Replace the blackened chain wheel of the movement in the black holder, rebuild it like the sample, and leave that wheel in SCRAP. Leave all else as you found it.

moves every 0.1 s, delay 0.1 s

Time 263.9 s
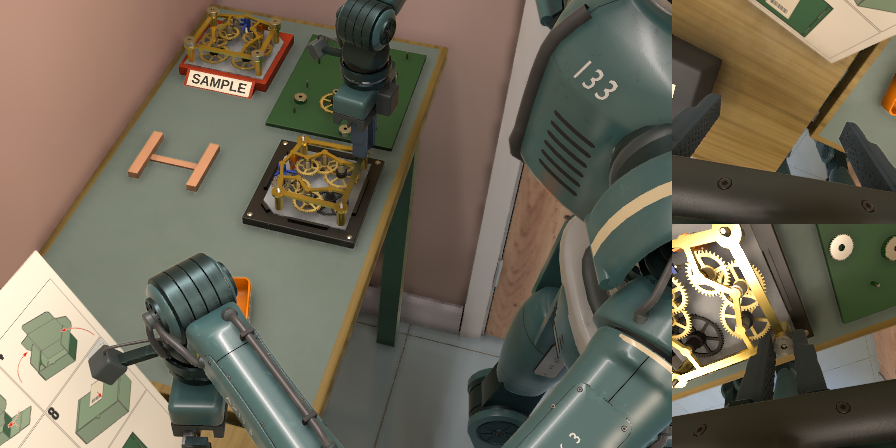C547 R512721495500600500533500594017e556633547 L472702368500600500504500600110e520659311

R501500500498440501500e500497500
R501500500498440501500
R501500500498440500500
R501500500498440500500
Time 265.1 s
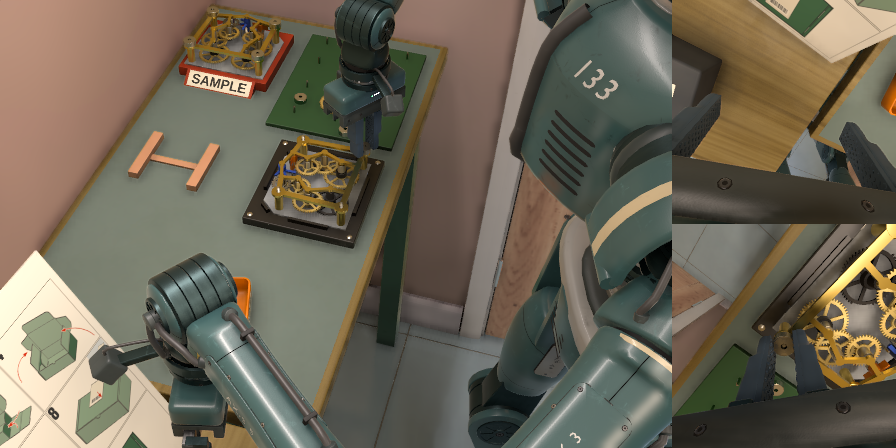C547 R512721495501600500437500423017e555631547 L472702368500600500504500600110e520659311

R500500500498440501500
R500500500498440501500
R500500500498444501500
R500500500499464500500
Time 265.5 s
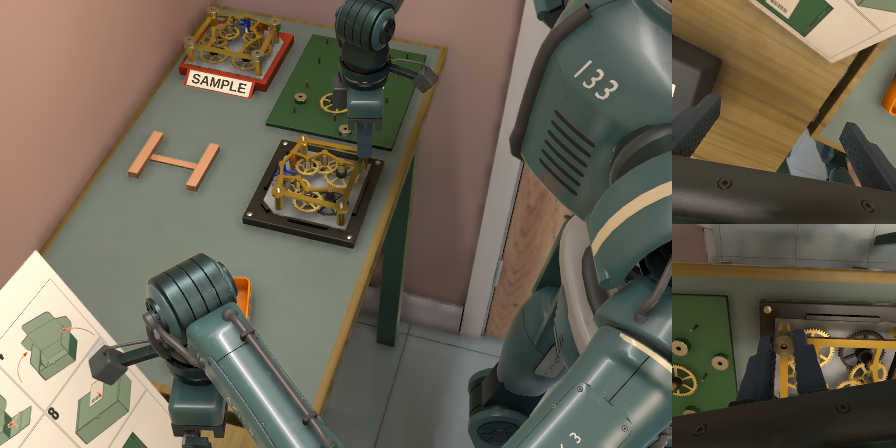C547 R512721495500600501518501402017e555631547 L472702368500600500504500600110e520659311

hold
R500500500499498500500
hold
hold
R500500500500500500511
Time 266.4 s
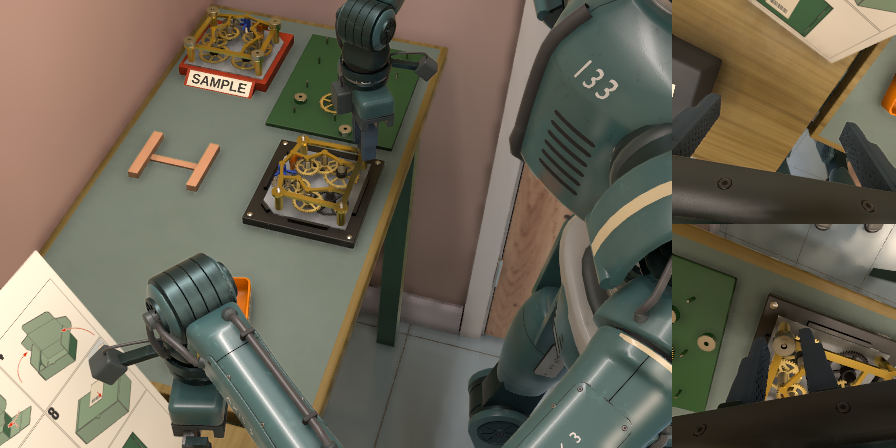C547 R512721495500600501530501405028e555631547 L472702368500600500504500600110e520659311

R500500500500524500500
R500500500501545499500
R500500500502555499500
R500500500502557500500e501500501
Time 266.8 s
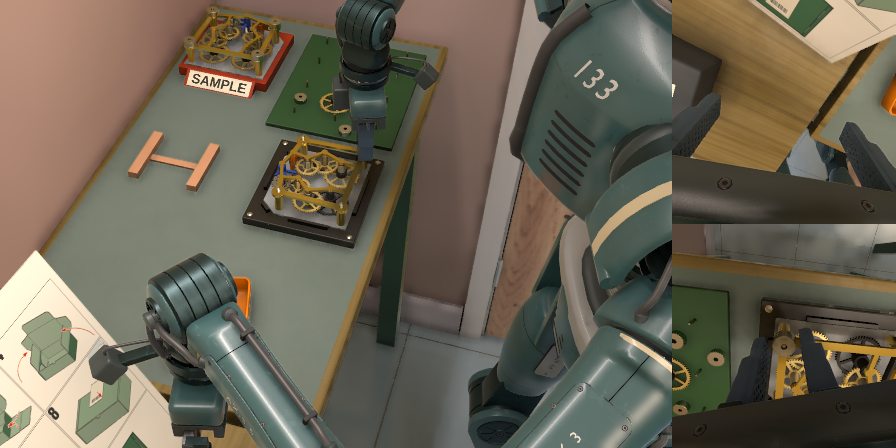C547 R512721495501600500486500401028e555632547 L472702368500600500504500600110e520659311

R500499500501558500500
R500499500501558500500
R500500500502558499500
R500500500502558499500
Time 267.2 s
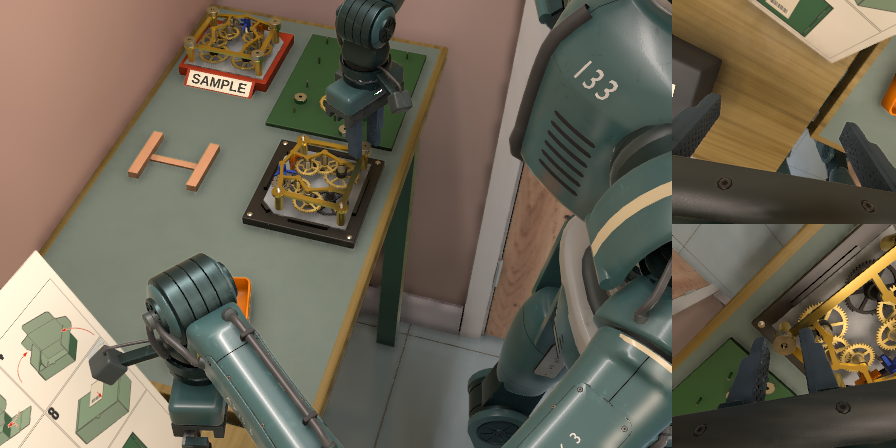C547 R512721495500600500422500437028e556632547 L472702368500600500504500600110e520659311

R500500500501558500500e501500500
R500500500501558500500
R500500500502557500500
R500500500502557499500
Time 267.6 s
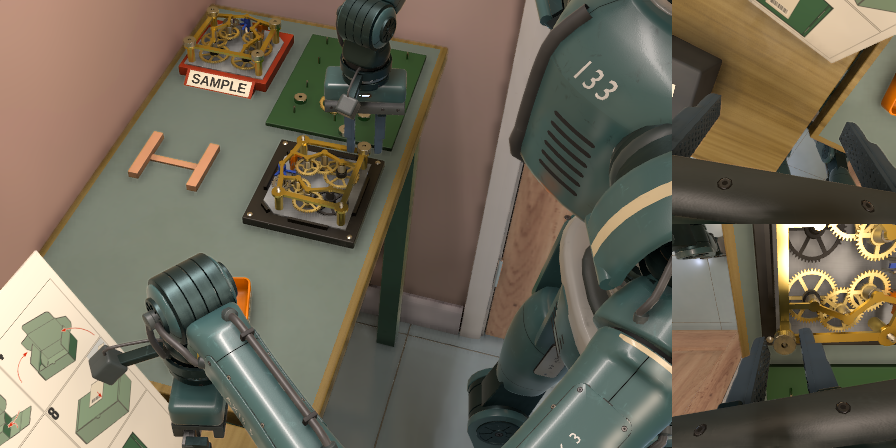C547 R512721495500600499404500528028e557633547 L472702368500600500504500600110e520659311

R500500500501558499500
R500500500501558500500
R500500500502558500500e500501500
R500500500501558500500
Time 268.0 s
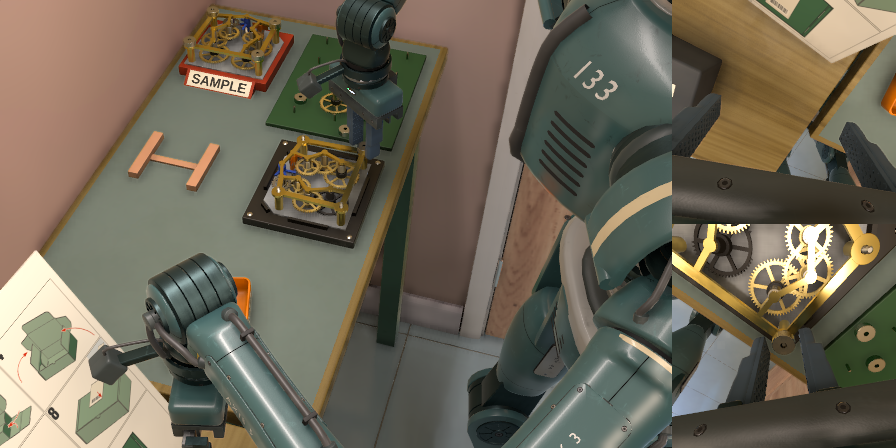C547 R512721495500600500458500591028e557634548 L472702368500600500504500600110e520659311

R499500500501558500500
R500500500501557499500
R500500500501557499500e499499500
R500500500502558500500
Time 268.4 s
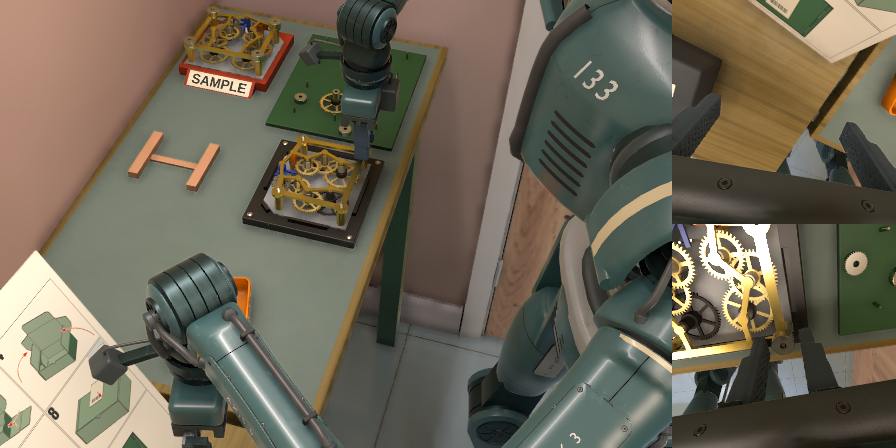C547 R512721495500600500541500591028e558635548 L472702368500600500504500600110e520659311

R500500500502558500500
R501501500501554500471
R500500501501534500500
R500500500500512500500
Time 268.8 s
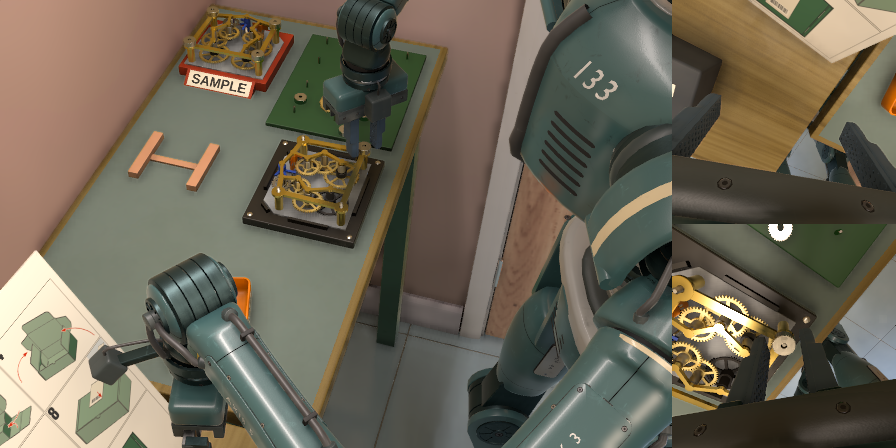C547 R512721495500600500592500540026e558635548 L472702368500600500504500600110e520659311

hold
R500500500500496500500
R500500500499475500500
R500500500499453500500
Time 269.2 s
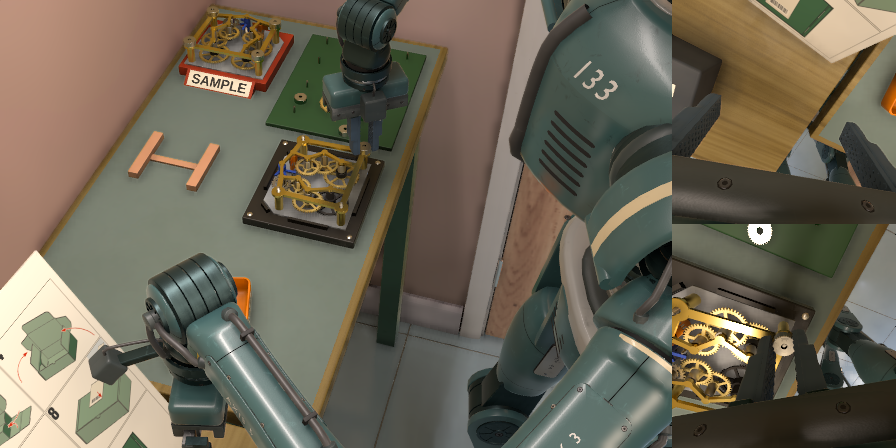C547 R512721495499600500593500536017e558635548 L472702368500600500504500600110e520659311

R500500500499442500500e497495500
R501500500498440500500
R501500500498440500500
R501500500498440500500
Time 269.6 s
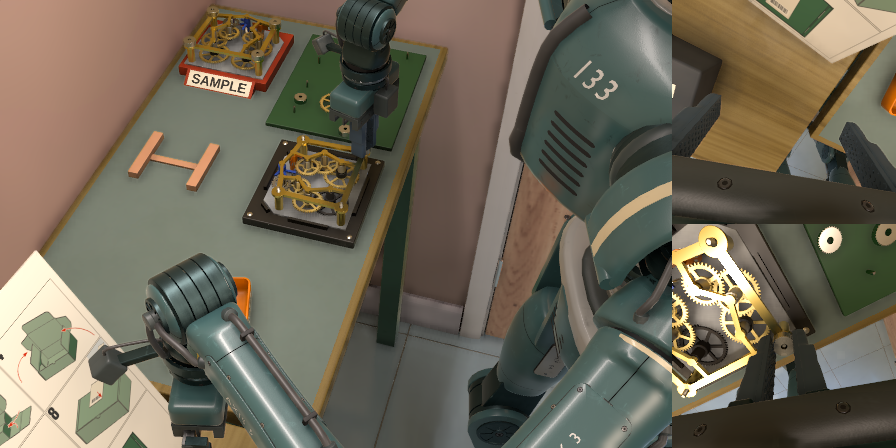C547 R512721495500600500535500594017e557634548 L472702368500600500504500600110e520659311

R501500500498440500500
R501500500498440500500
R501500500498440500500e498495500
R501500501498440500500
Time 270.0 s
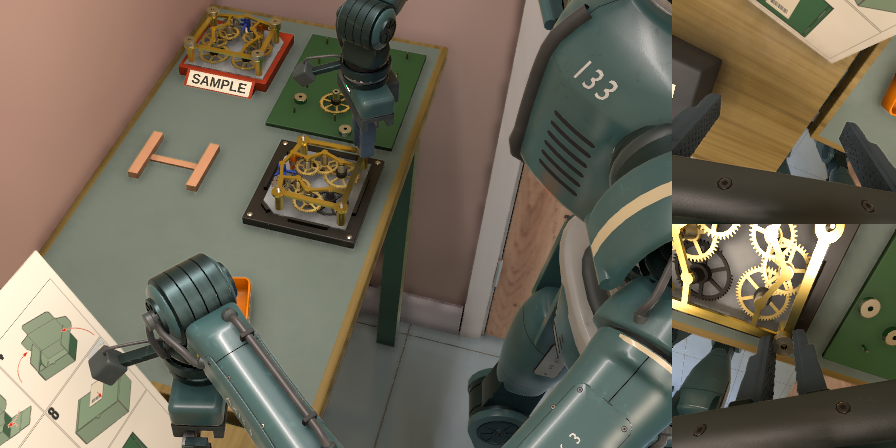C547 R512721495499600500449500586017e557633547 L472702368500600500504500600110e520659311

R501500501498440500500
R501500501498440500500
R501500501499440500500
R501500501499439500500
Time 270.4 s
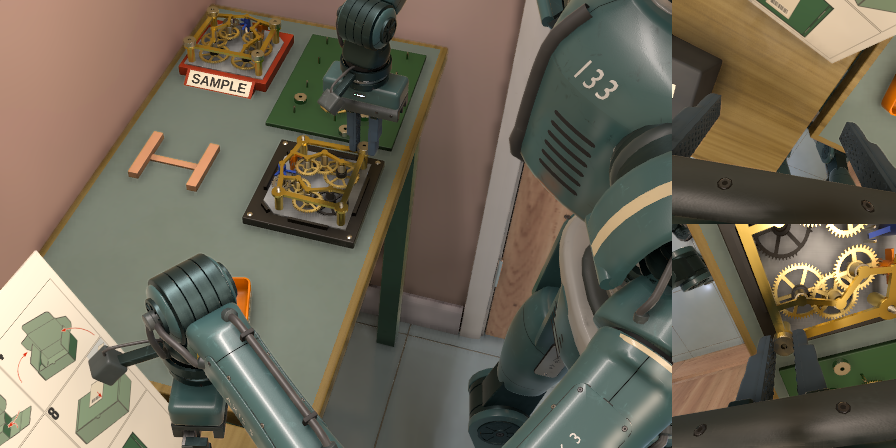C547 R512721495500600499401500514017e557633547 L472702368500600500504500600110e520659311

R501500501499439500500e497497499
R500500501498440500500
R500500501498440500500
R500500501498440500500
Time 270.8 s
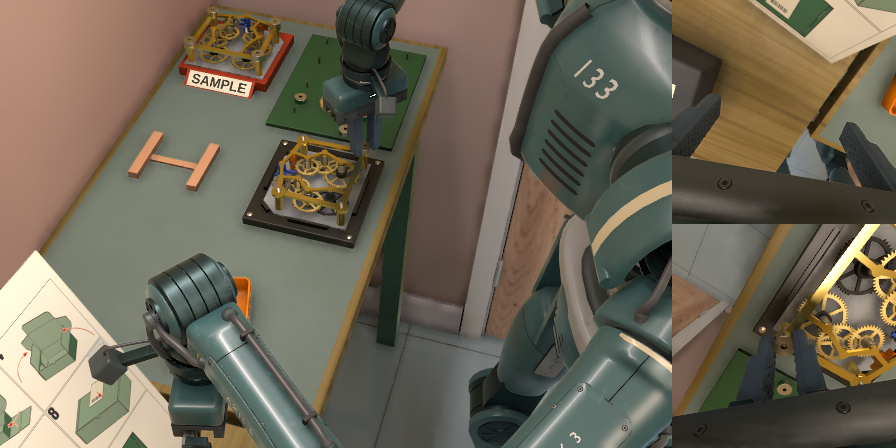C547 R512721495500600500427500432017e556632547 L472702368500600500504500600110e520659311

R500500501499440501500e498496500
R500500501498440501500
R500500500498439501500
R500500500498443500500
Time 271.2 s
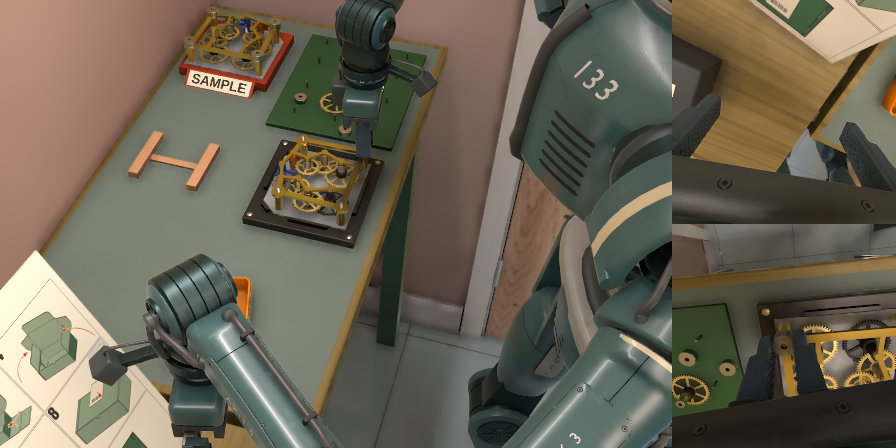C547 R512721495500600500507500400017e555631547 L472703368500600500504500600110e520659311

R500500500499465500500
R500500500499487500500
hold
hold
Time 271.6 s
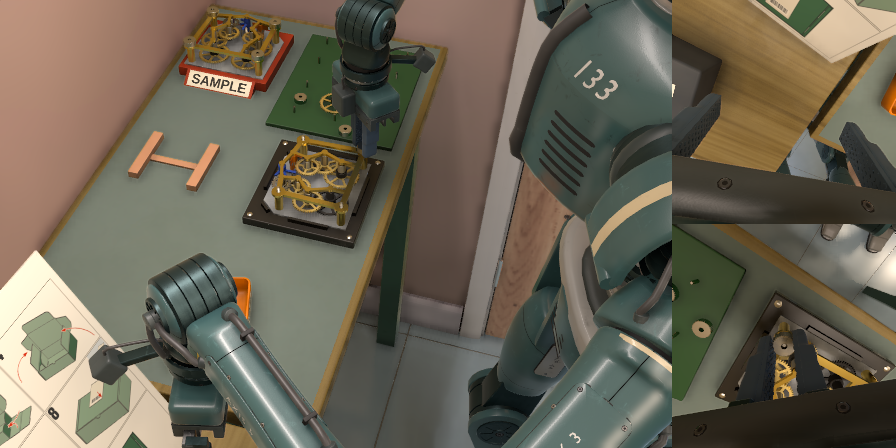C547 R512721496500600501549501413017e555631547 L472702368500600500504500600110e520659311

R500500500499500500511
hold
hold
R500500500500501500500
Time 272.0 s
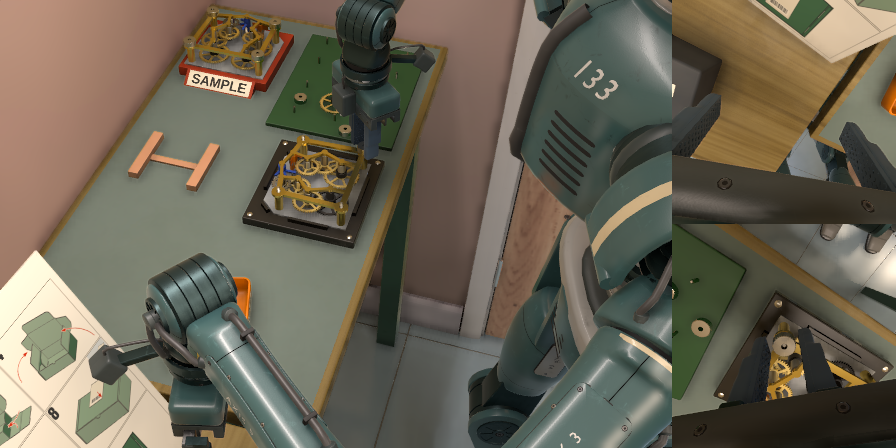C547 R512721496500600500549500413028e555631547 L472702368500600500504500600110e520659311

R500500500500505500500
R500500500501524500500e498497500
R500500500501545500500
R500500500501555499500
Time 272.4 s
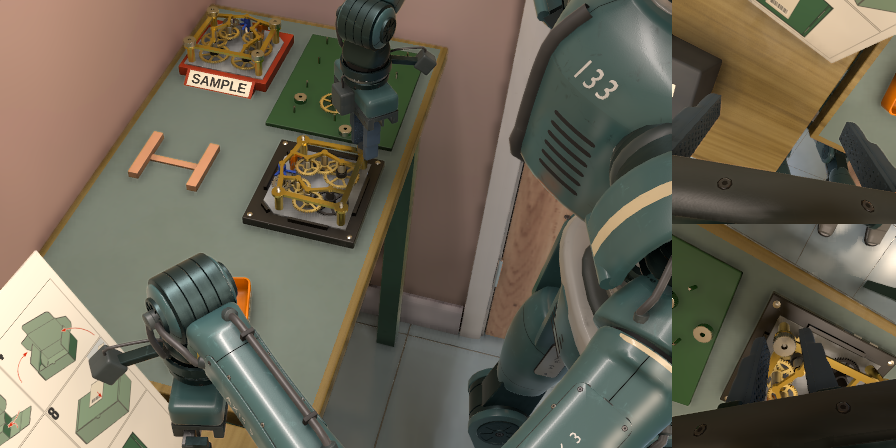C547 R512721496500600500526500404028e555631547 L472702368500600500504500600110e520659311

R500500500501557499500
R500500500502558499500
R500500500502558500500
R500500500502558500500
